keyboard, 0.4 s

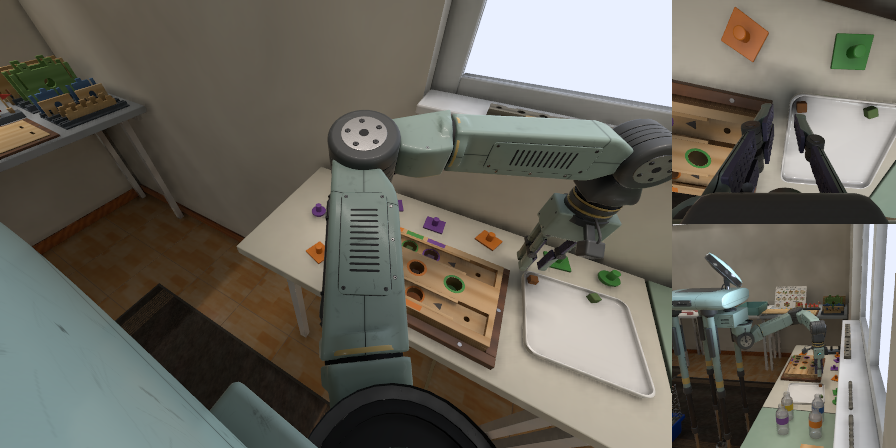R 399 438 313, 0 100 2, 95 1 -31, 25. Base. Camera 514, 0 73 68, 100 0 0

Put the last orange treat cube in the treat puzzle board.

> d22 f25 s1 k1 q1
